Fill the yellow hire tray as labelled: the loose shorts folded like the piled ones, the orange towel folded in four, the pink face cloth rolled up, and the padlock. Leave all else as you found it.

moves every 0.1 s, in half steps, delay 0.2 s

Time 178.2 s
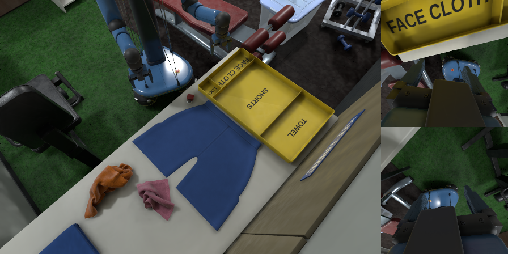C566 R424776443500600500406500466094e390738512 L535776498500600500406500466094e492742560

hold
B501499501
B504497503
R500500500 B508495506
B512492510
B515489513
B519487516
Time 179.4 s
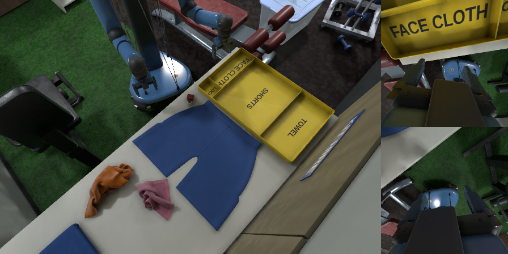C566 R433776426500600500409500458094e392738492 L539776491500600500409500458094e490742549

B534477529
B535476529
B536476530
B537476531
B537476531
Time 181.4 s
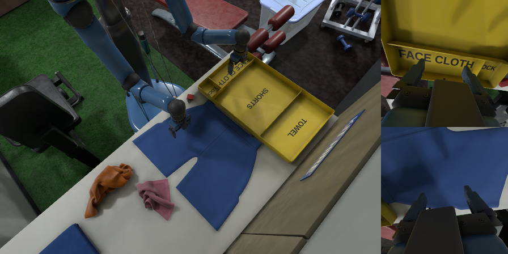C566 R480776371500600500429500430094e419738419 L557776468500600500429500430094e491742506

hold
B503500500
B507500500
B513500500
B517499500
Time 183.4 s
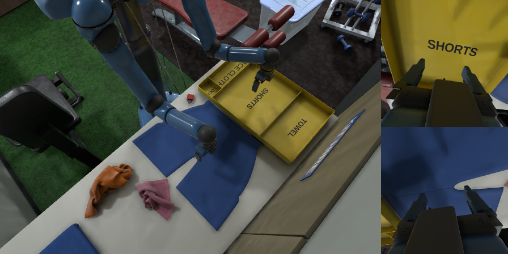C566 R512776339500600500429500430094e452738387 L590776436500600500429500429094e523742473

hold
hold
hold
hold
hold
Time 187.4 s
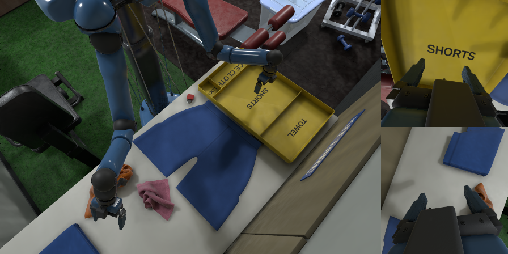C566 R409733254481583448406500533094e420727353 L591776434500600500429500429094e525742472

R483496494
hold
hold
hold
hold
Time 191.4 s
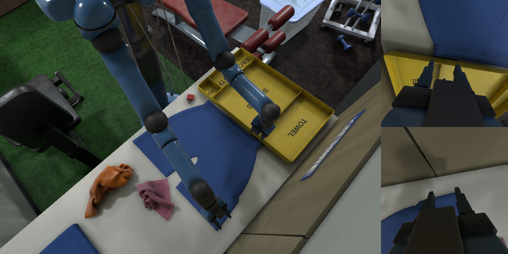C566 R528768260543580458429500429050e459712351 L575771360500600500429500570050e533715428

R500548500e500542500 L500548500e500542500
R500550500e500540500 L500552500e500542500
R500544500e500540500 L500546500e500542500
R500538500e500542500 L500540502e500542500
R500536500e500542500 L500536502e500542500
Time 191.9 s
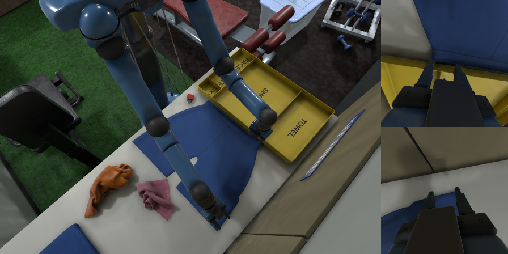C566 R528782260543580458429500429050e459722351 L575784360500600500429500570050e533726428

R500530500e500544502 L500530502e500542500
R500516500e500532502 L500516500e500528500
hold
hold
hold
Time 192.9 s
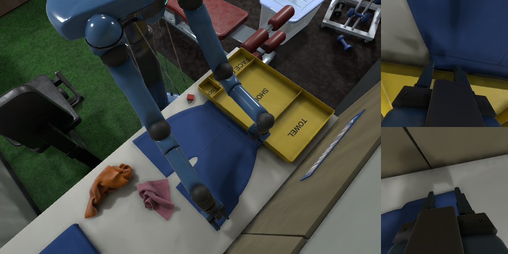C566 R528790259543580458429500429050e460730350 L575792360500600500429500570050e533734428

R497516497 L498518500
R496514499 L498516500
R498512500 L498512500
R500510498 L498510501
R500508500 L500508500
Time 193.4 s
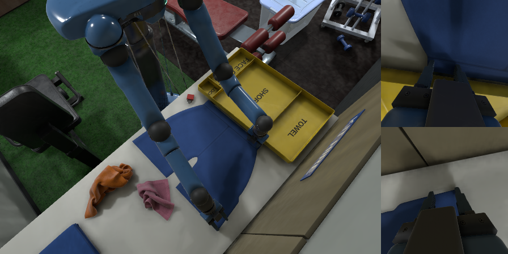C566 R527795259543580458429500429050e460727348 L575797360500600500429500570050e533734428

R500508502 L500508500
L500508502
R500508500
hold
hold
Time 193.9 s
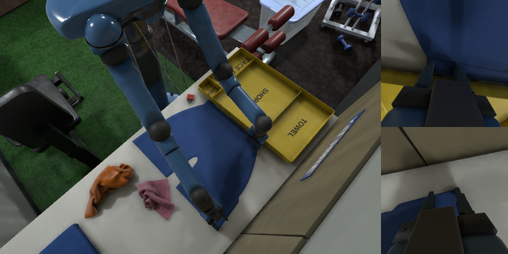C566 R527795258543580457429500429050e461725348 L575797360500600499429500570050e533734428

R500508502500500500492 L500508500502500500492
hold
hold
R500508500
hold
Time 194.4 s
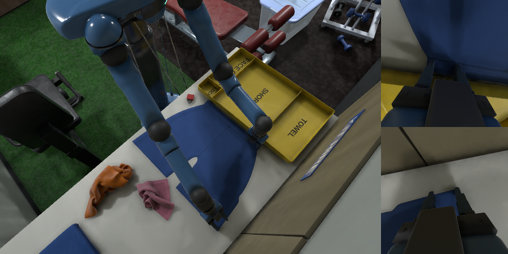C566 R527795258543579457429500430047e461726348 L575797360500600500429500570042e533733427

hold
R500508500501500502492 L500508502500500500492
R501508502 L497508503
R503508505502500500493 L497508505502500500493
R504508507 L494508507
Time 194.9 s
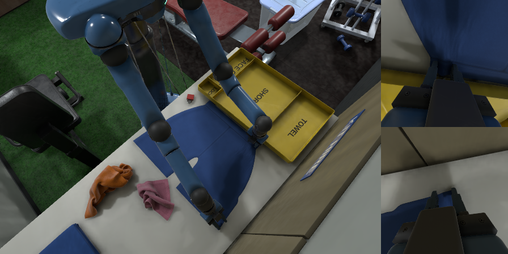C566 R528795259543580457429500429029e461725348 L574797360500600499429500571029e533734428

R504508507502500500492 L496508507500500500492
R504508507 L496508507
R504508507500500500493 L496508507502500500493
R506508508 L494508507
R506508508501500502494 L494508507502500500494
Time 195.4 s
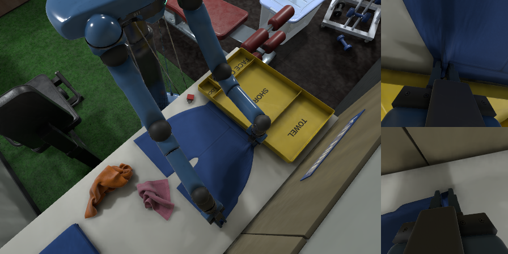C566 R529795260543579457429500430014e461727349 L573797361500600499429501571014e532736429

R506508508 L494508507
R504508507502500500495 L494510507502500500495
R504508507502500500495 L494510507502500500495
R505508505 L494510509
R507508506 L494510509
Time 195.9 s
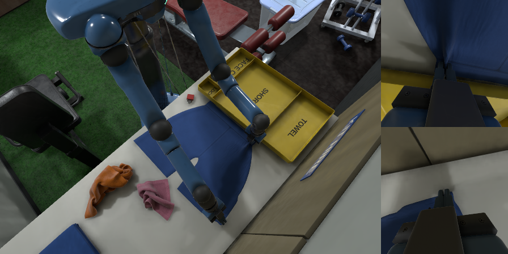C566 R530795261542580457429500430004e462728350 L572797362501600499429501571008e530738430

R506508508 L494510509501500502500
R503508505502500500490
hold
hold
R499498504 L497504503
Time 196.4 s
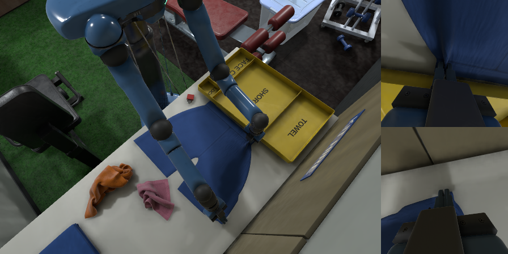C566 R531795262542580457429500430003e462728350 L571797363500600499429501571008e530740432

R497486505 L497496505
R494474507 L497490505
R491464510498498500500 L495484505
R486456515496496501500 L494476507497500497500
R481448520495492503500 L492472508494500492500
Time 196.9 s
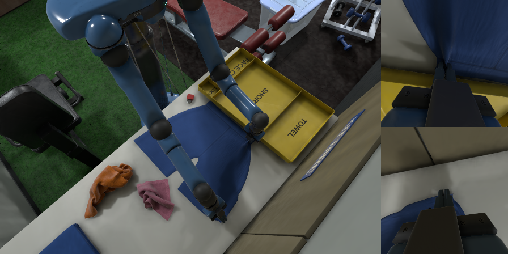C566 R530790263542580457429500429003e459734354 L571795364500600500429500571008e529741432

R475442525495490505500 L487472509492500490500
R470438530493490504500 L485470513492500492500
R467438533493490504500 L484472515492500492500
R467440535495490505500 L484474517492500492500
R467446535492488506500 L484476515492500492500
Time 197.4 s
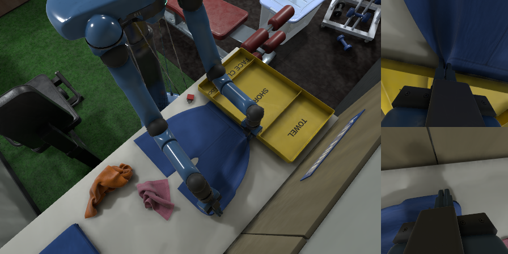C566 R522775271543579456436493424003e453745361 L567787366508599492430511570008e524748438

R467452533490484508500 L484478515492500492500
R467456535488482507500 L484480515494500492500
R466458537487480509500 L484482517494500492500
R464460539489480510500 L484482517492500492500
R462460538489482510500 L483484519492500492500
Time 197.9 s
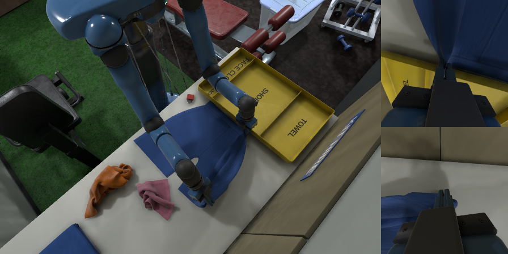C566 R512760281544578455450480416003e448751367 L562781371516597484431523569005e519754445

R462464540487482509500 L481484518494500492500
R464468539488484507500 L482486516493500494500
R477482525493490504500 L489492510495500497500
L497498505499500498490
hold
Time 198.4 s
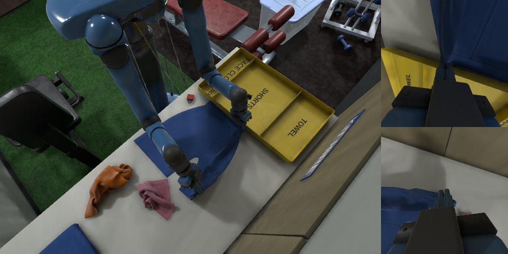C566 R504753290546576454462470413003e444756372 L558777375522595478433531567006e514759451

hold
R500498500
hold
hold
hold
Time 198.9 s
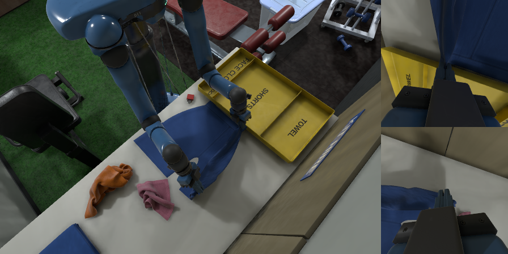C566 R504753290545576454462470412003e444756372 L559777375522595478433531567005e514759451

hold
hold
hold
hold
hold
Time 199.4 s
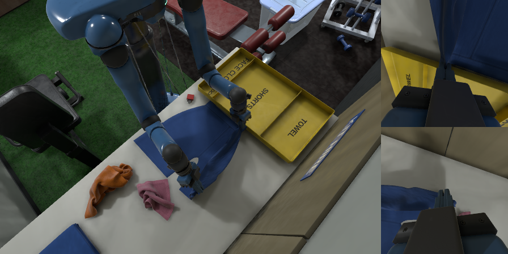C566 R504753290545576454462470412003e444756372 L559778375522595478433531567005e514759451

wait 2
R500498500 L500500500
R500492500e500492498 Le500494502
R500484500e500484498 L500500500e497488505
R500476500e500476500 Le496482509
R500470502e500470500 Le495476511
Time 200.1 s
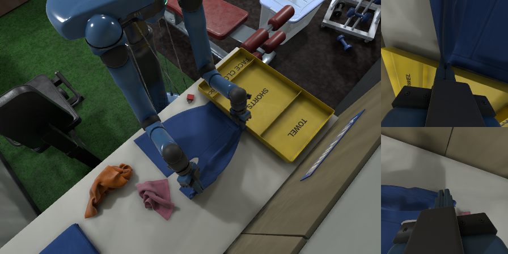C566 R504751290545576454462470412003e444754372 L559778375522595478433531567005e514757451

R500466502e500464500 Le495472513
R500464502e500462500 Le495470513
R498462500e500462500 Le495470513
R498464500e500464498 Le495470511
R500468500e500466498 Le496472509
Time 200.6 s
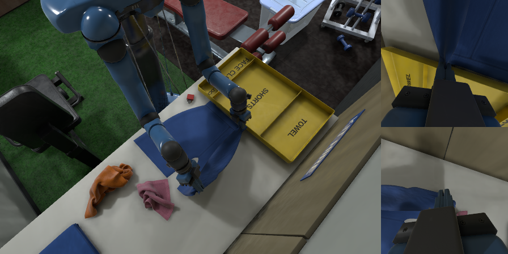C566 R504742290545576454462470412003e444745372 L559778375522595478433531567005e512750454

R500472500e500472500 Le496476507
R500478500e500478498 L500498502e497482505
R498486500e500488498 Le499490504
hold
hold
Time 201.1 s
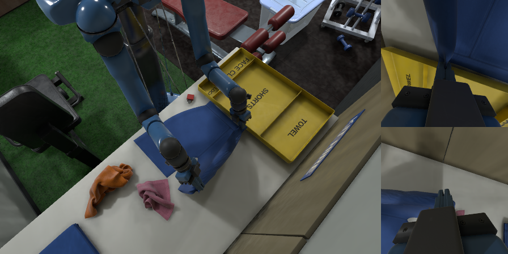C566 R504736290546576454462470412003e444738372 L559777375522595478433531567005e511744456

hold
hold
hold
hold
hold
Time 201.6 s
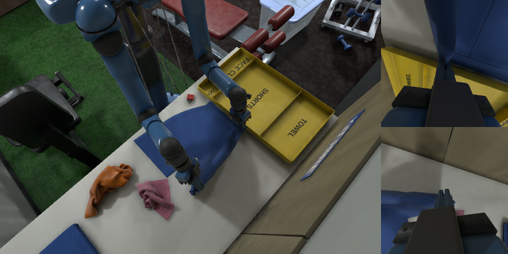C566 R504735290546576454462470412003e444738372 L559777375522595478433531567005e511744456

hold
hold
hold
hold
hold
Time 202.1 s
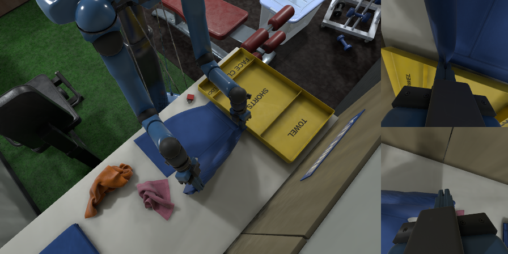C566 R504735290546576454462470412003e444738372 L559777375522595478433531567005e511744456

hold
hold
hold
hold
hold
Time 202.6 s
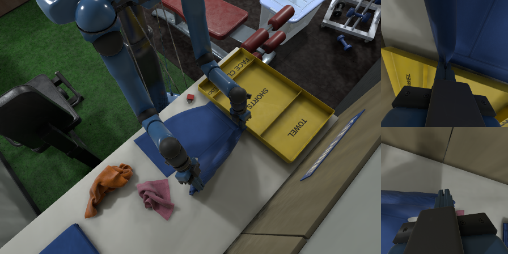C566 R504735290546576454462470412003e444738372 L559777375522595478433531567005e511744456

hold
hold
hold
hold
hold
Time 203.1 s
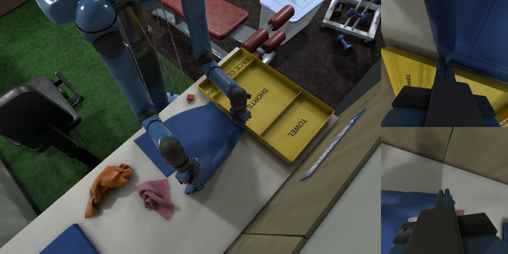C566 R504735290546576454462470412003e444738372 L559777375522595478433531567005e511744456

hold
hold
hold
hold
hold
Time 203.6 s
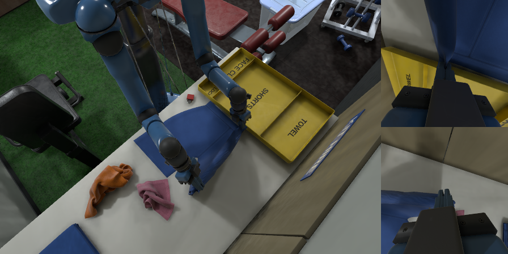C566 R504735290546576454462470412003e444738372 L559777375522595478433531567005e511744456

hold
hold
hold
hold
hold
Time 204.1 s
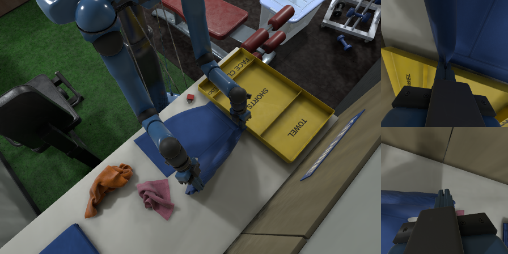C566 R504735290546576454462470412003e444738372 L559777375522595478433531567005e511744456

R478500522494494507500 L492490508
R457500543487488513500 L484478517499500498500
R447500551484486515500 L480474522
R448500553487486513500 L480476522
R450502552487488513500 L481480520498500500500
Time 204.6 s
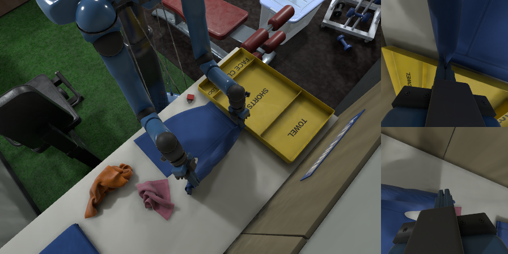C566 R497736297543576451471461413003e440742378 L556774377523595477433532567005e510745459

R451506548486488515500 L481484518
R454506546486486515500 L481488518499500498500
R453506548487486513500 L481488518
R453506548487488513500 L481490520
R453508548486488515500 L481494520
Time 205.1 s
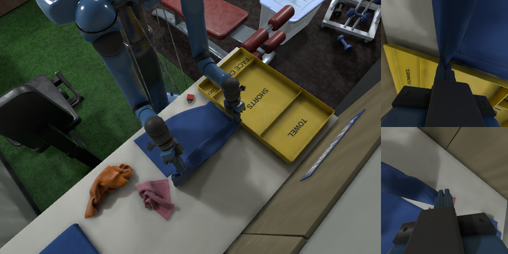C566 R484737311540574447487447416003e431748392 L551770383524594476434534567005e507747463

R453514548489486520500 L481498518499500498500
R454522546493484527500 L481502518
R452534546495484530500 L481504520
R451542548493486529500 L481506520498500500500
R451546548493486529500 L481506520
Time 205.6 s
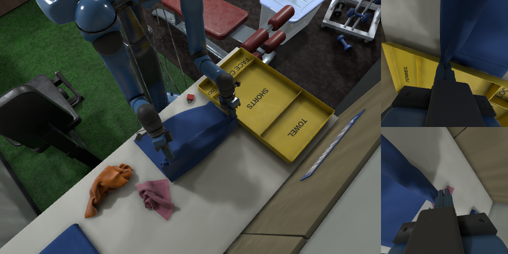C566 R469744325531577445513439422003e422751407 L545770389525594475434535566005e503749469

R454548546493486529500 L480508522
R456548545492486531500 L481510520
R459544544495484530500 L481512520499500498500
R460538540499486529500 L481514520
R462536538502486525500 L481514518
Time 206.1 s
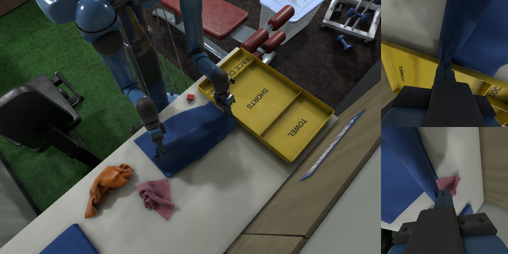C566 R458755336518580443538441429003e410750426 L540772394525593474434536566005e500751477

R464534539502486525500 L483512519
R464532537502486525500 L483514519
R465530535504486526500 L483514519499500498500
R465530535504486526500 L486512517
R465530533504486526500 L486514515
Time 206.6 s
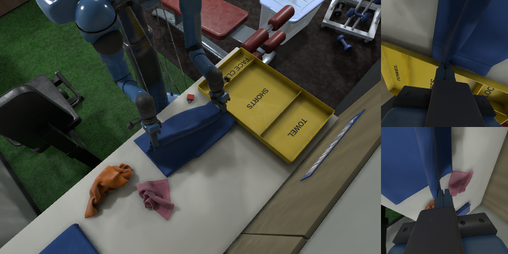C566 R448764347506584447560455434003e401747436 L535776399526593474435537566005e496752485

R466530531503486523500 L486516517
R468530529503486523500 L486514515
R469530527504486526500 L488516516
R469530525505488522500 L488516516
R471532526506490516500 L488518516
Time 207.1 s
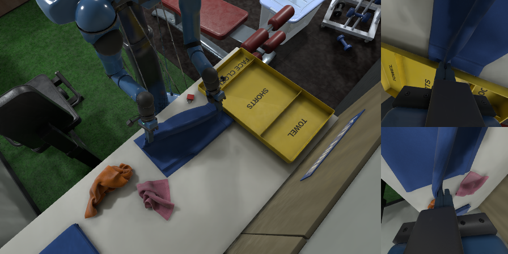C566 R439774356492586450578474443003e392743443 L530781403526593473435537566005e494752491

R471532526509490514500 L490518514
R473532526509488514500 L490520514
R474534524507488514500 L490520514
R472534522507490514500 L492522515500498498500
R473532520508490516500 L492522515
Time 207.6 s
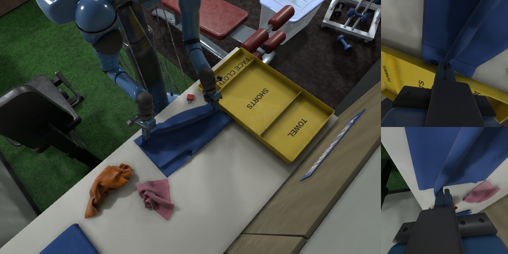C566 R433782362487588455585486450003e387739448 L526786406525593473435537566005e493751497

R477530519508490516500 L495520513
R483520512 L500514508
R491508504501498504500
R494500499
hold
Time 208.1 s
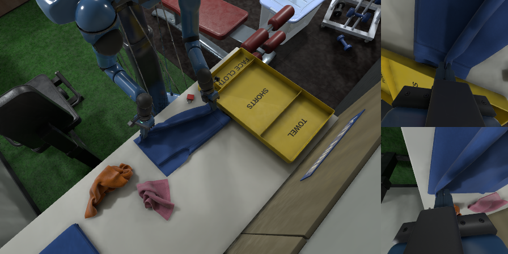C566 R429788367483589459589496455003e385737450 L524790408525593473435537566005e492751501

hold
R507486489496502499500 L508492500
R517472479493504494500 L511486497
R523468475494504492500 L514484493
R525468471494504492500 L514484491
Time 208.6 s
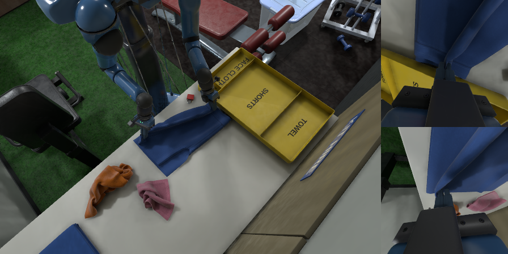C566 R431784364486589456588492454003e386738449 L525788408525593473435537566005e492751500

R530464470492506492500 L514482491
R532464471492506490500 L515482489
R532464471494504490500 L515482489
R532462469494504490500 L515482489
R533462467492504490500 L515482487
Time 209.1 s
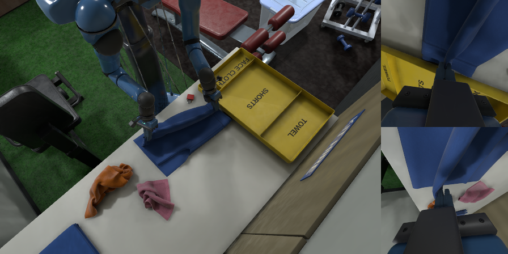C566 R439776357491587452585482451003e391742443 L528784405526593473435537566005e493752495

R535462465493504488500 L516484485
R537460466496504485500 L516484485
R539456464496504483500 L516480485
R542452461498504483500 L516480483
R543450459498504481500 L517478481
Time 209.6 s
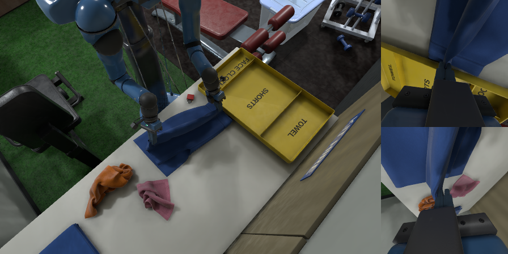C566 R448765348500585448580469449003e401748433 L532779402526593473435537566005e495752489

R543450459496504481500 L519480480
R545452457496504481500 L522480478
R545456457498504481500 L522482478
R545460457498504481500 L519484480
R545470459498504481500 L519488480
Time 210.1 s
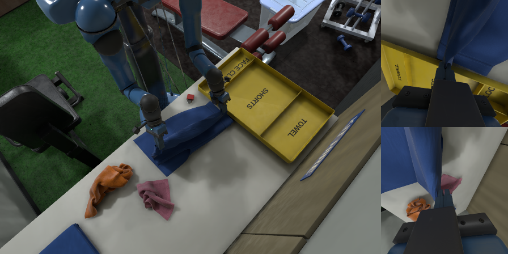C566 R462751335514583446571454447003e414752418 L538773395526593473435537566005e498751481

R542478461498504483500 L519492480
R543486459497502485500 L522496478
R546492455499500485500 L522498477
R548494456499500487500 L522498477
R545494457499500487500 L522498478
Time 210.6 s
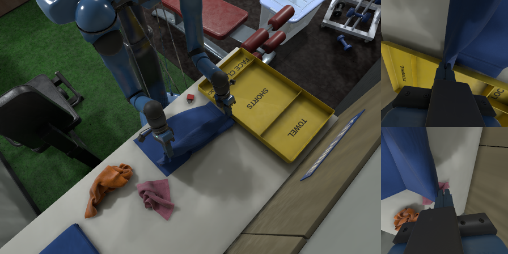C566 R474747323525580445562443445003e423751406 L544772389526593474435537566005e501750473

R535496467499498487500 L516500483
R521496480500498490500 L509500488
R502500499499500498500 L500500498497500497500
R484508517497500505500 L494500507495500495500
R467516533496500507500 L486504515495500495500
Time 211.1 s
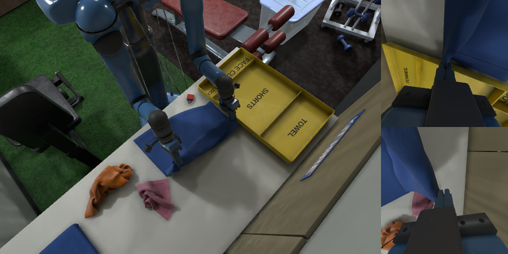C566 R481746317530578445558439446003e427751401 L547772386527592473435538565005e503749470

R457522543498500510500 L481506520495500497500
R456526547498500510500 L480508522495500497500
R456530547498502510500 L481510520497500495500
R456532545499500514500 L481512518495500495500
R458534539500498518500 L481514520493500494500
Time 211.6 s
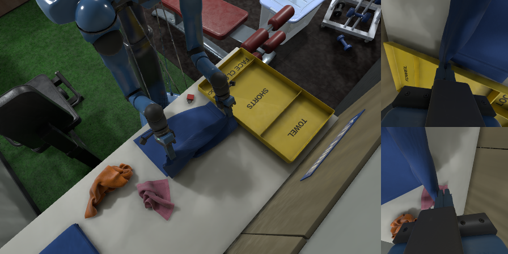C566 R470753329524579443563443447003e417752415 L542774391531590469436544564005e499751479

R460538540502496519500 L481516520494500492500
R459542542502496519500 L481518520494500492500
R459544542500496518500 L480518522493500494500
R462546540499498520500 L480520522493500494500
R464546537501498521500 L481520520493500494500
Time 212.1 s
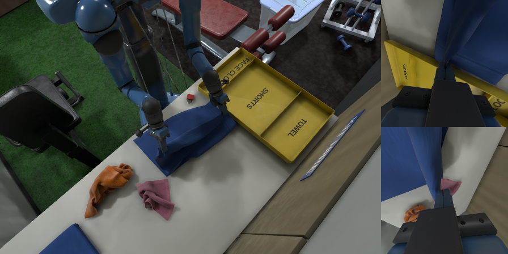C566 R458765341510582444574456449003e406750429 L536780397536586463440552561005e494752491

R468544531502496519500 L483518519494500492500
R471542528503496515500 L484518517493500494500
R473540526503496511500 L486518515493500494500
R475540525502494509500 L486518515495500495500
R478538523502494511500 L486518515495500495500
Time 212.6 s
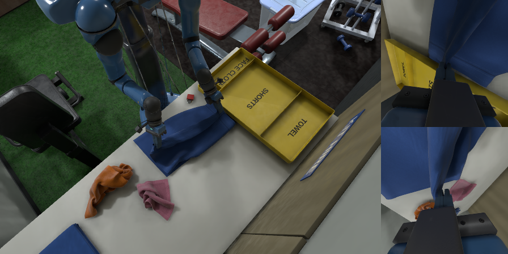C566 R450776348500584445581468451003e396746437 L532784401541582459442558558005e492751502

R478538522502494511500 L486518515495500495500
R481540518504494509500 L488518516495500495500
R484538517504496509500 L488518514495500495500
R486534515502496509500 L489516512495500495500
R492522508501496506500 L494510507
